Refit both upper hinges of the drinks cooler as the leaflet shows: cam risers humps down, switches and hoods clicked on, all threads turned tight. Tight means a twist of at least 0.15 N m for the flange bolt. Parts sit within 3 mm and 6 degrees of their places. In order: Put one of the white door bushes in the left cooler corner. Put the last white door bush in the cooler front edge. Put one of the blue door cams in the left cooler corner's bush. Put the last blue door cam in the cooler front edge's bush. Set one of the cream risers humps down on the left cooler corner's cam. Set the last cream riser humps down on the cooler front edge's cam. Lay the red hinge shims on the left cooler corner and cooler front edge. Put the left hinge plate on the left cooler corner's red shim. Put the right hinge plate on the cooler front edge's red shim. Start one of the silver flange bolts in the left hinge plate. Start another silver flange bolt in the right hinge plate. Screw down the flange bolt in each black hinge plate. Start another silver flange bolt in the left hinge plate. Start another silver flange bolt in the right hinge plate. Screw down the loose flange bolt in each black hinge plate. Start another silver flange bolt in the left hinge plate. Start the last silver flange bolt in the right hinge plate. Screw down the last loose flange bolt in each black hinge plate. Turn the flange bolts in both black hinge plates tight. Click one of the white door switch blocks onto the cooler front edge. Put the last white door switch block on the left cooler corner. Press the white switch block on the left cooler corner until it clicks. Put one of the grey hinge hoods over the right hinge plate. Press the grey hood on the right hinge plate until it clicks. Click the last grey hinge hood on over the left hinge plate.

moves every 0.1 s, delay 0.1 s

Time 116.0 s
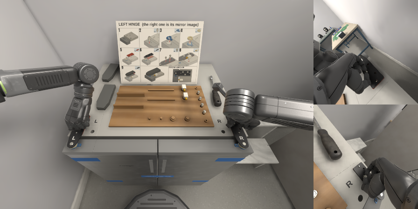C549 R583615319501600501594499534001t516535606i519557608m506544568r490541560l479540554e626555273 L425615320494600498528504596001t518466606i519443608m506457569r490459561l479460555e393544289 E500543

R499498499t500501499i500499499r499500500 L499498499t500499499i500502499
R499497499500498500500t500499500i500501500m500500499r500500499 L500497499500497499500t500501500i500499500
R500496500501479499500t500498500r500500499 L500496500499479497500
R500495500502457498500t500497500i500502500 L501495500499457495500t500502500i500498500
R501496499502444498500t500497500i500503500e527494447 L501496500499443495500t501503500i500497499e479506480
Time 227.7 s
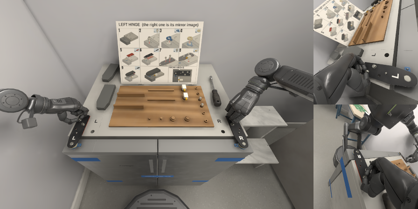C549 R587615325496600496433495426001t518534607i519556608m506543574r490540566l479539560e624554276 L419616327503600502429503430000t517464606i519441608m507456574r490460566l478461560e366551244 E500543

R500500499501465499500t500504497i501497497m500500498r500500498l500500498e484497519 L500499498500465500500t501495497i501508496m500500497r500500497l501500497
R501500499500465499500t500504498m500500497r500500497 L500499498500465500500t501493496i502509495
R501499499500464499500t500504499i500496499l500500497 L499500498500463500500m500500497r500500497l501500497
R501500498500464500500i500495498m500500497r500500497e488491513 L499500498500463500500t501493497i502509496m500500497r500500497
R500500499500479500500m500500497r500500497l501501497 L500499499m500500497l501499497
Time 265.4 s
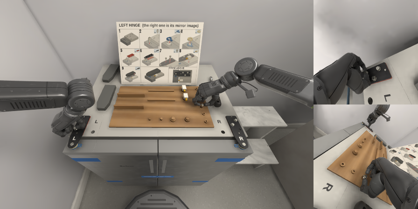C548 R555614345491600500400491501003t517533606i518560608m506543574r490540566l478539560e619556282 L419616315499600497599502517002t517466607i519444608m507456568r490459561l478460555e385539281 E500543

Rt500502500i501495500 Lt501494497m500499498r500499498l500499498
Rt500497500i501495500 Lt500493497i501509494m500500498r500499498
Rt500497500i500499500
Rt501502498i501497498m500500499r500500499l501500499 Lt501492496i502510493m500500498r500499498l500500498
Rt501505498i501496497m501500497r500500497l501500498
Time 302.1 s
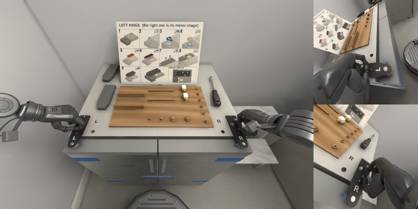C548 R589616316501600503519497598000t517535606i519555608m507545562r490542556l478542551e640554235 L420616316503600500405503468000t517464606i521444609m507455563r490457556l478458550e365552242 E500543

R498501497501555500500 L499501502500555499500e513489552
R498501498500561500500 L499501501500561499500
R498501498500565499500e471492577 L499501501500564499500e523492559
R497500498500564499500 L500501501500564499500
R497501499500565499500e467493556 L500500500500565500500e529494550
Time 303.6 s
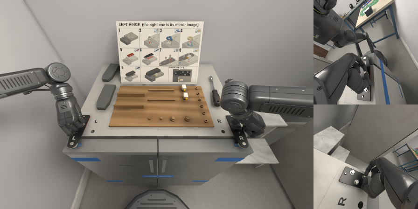C549 R588615314505600499600495493000t517535606i519555608m507545562r490543556l478542551e623544277 L420615315501600495456505590000t519465606i519444609m507455563r490457556l478458550e380546276 E500543

R501499500500442501500t500498500i499502500 L500498502501442500500t500503500i499498500
R501499499500440500500t500497500i500503500 L500499502501439499500t500503500i500498499e473505451
R500499500501440500500t500495500i500504500 L499498501501439499500t500505500i500497499
R501499501501440501500t500498500i499505500m500499502r500499501l500499501 L499498501500439499500t500502500i500497499
R501499500501443501500m500499506r501497503 L499498501500442499500i500497500
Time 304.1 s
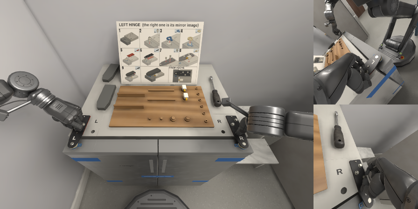C548 R588615315502600502558497581007t517530606i518560608m507545563r490542556l478542551e637548250 L420616316503600499401503510008t519470606i518440608m507455563r490457556l478458550e369549253 E500543

R501499500501447500500m500498507r500498506l501498505 L499498501501446499500t500499500i500497500m500501504r500501502l500501501
R500499501501452500500m500499507l501499503 L499499500501452500500t499499500m500501506r500502506l501502505
R500499502501456501500m500500506r500500503l500500504 L499499500500456500500i500499500r500502504l500502504
R501499502500460501500t501501501r500501504l500499504 L500499500500460500500m500500506r500503504l501502506
R501500502500462501500r500500504l501499504 L500500500500461500500m500500505r500502504
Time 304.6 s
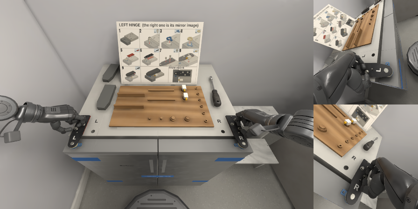C548 R588615315500600503480497598007t517531606i518562608m507543573r490540562l478540556e640555228 L419615316503600502425503434007t518468606i518437608m507456569r490459561l478460555e365554233 E500543

R500500502500462501500m499500501r500501503 L500500500500462500500i500501500m500501505l501500504
R500499502500462501500r500500502 L499499500500462500500l500500502
R500499502501462501500m500500501l500500501 L499500500500462500500r500500502l500500502
R499499501500461501500 L499500500500461500500
R499499500500460500500 L499500501500460500500r500499501
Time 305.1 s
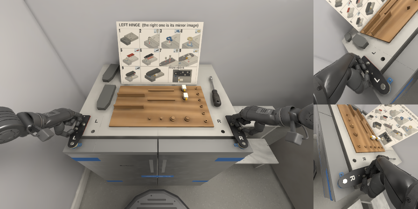C548 R588615316497600502425496566006t518532607i518562608m506543574r490540566l479539560e640554232 L419615316501600503481503402006t518468606i518438608m507457574r490461565l478461560e364554230 E500543

R498499500500457500500 L499499501500457501500r500499501
R498501500500452501500 L499500501501452501500
R498501501500447501500t500503500i501496500e489488552 L499500500501447500500t499497500i500504500
R498501501500443500500t500505500i501494500 L500501500500442500500t499495500i500505500
R498500500500440500500 L500501500499440501500i501505500e528493577
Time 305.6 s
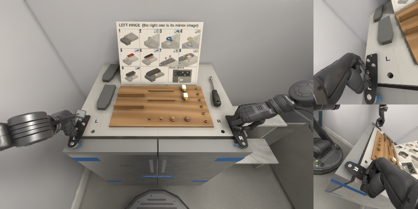C548 R587616316496600499400496497004t518533607i518561608m507543574r490540566l479539560e637550248 L418616316499600504553504415004t517467606i518439608m507457574r490460566l478461560e366553246 E500543

R498501499500439500500i501494499e476492555 L500501499499439501500t500497500i500505500
R498500498500440500500t500497499i500499499 L500500499499439501500t501503500i501505500e532499557
R498500498500440500500t500501498i501496498m500500499r500500499l500500499 L500500500499439501500i501505500e530501546
R499500498500446499500m500500497r500500497l501500498 L501500500499446501500t502499499i500502499e524497534
R500500499500476499500t500504498i500496498l501500497 L501500499499476500500t501495498i500502498m500499498r500500498l501500498
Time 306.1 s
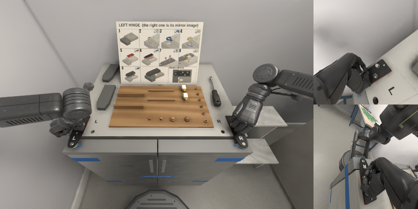C549 R587616314498600496460495409000t518534606i519556608m507543573r490540565l479539559e624546275 L419616315495600501599504511001t517468606i519446608m507457574r490460566l478461560e382551279 E500543

R501500499500509499500t500503499m500500497r500500497 L500499498499508500500t500493498i500503498m500500497r500500497l501500497
R501500500501538499500m500500497r500501498l500501498 L499499498499537500500i501504497m500500497
R501500500500555499500i501496498r500501498e523505464 L498500499499554500500i501505497m500500497r500500497l500500497e477494467
R502500500500563500500t501504498i501495498m500500498r500501498l500501498 L498500499499563499500t500494497m500500497r500500497
R502500500500565500500m500500498r500501498 L498500500499565499500t500493497i501506497m500500497l500499498
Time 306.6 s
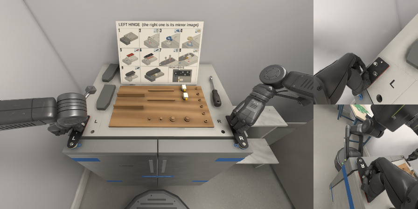C549 R586615315497600497422496438000t517535606i519555607m507543569r490541562l479540556e628547269 L419616315496600502593504464000t518466606i519445608m507456570r490460562l479461556e378549273 E500543

R502500500501562499500t501506498i501493497m500501498r500501498l500501498e523507442 L498500500500562500500
R502500500501560499500t501506497m500501498r500501498l500501498 L499500500501559500500t500492496i502507496m500500497r500499498l500499498
R502500499501554500500t501507497i501492496m500501498r500500498 L499500499501554500500
R502500499501549501500i502491495m500500498r500500498l500500498 L499500499501549500500t500490495i502510494m500500497r500499498l500499498
R502500499500545501500t501508496m500500498 L499500500500546500500
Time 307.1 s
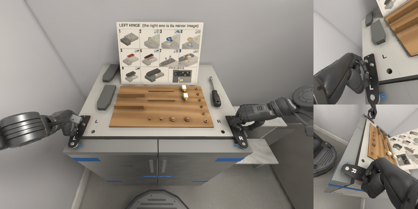C548 R588616316497600501409497540000t517535606i519556608m507545566r490542558l478541553e639552239 L419616316499600504511504401000t518465606i521445609m507456566r490459559l478460553e365553237 E500543

R502500498500542500500i502490494m500500498r499501498l500501499 L499500500500542499500m500499498r500499498l500499498
R501501498500539500500 L500500500500539499500
R501501498501537500500 L500500500501537499500
R501501498501537500500 L500501499501537499500m500499499r499499499
R501501497500537500500 L500501499500537500500
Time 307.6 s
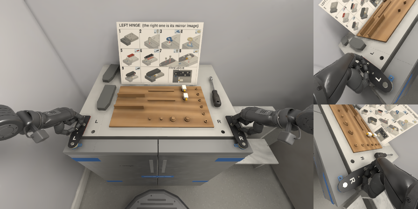C548 R588616316498600503448497586000t517535606i519556608m507545564r489543557l478542552e640554229 L419616317502600503452504413000t517464606i522445609m507455564r490458557l478459552e365554230 E500543

R501501497500537500500 L500501499500537500500
R500501497500539500500 L500501500500539500500
R500500497501542500500t501508496m500501499r500500499l500500499 L500501499500542499500
R500500497501546500500 L500501499500546500500e505492538
R500500497501550500500 L500501499500550500500
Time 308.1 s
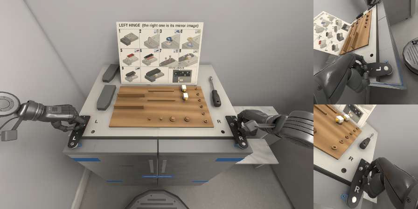C548 R588616315500600503514497599000t518535606i519556608m507545563r490543556l478542551e640554232 L420616317504600501408504462000t517464606i522445609m507455563r490457557l478459551e365553238 E500543

R500500497500556500500e485485569 L500501499500556500500e514489554
R499500497500560499500 L500501498500560499500t503492496i499511493r500499499
R499500497500562499500 L499501498500562499500
R498500498500563499500e468496563 L499501499500563499500e527493554
R498500498500564499500e469496552 L500501499500565500500
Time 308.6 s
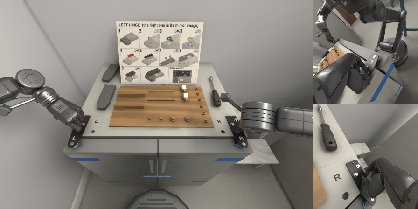C548 R589616314503600502590496543000t518535606i519555608m507546563r490543556l478542551e632548263 L420616316503600498417504556000t516465606i518444609m507455563r490457556l478459551e372549263 E500543

R498500498500555499500e473489538 L499500499499556500500
R498500499500533499500 L499500499499533500500
hold
hold
hold
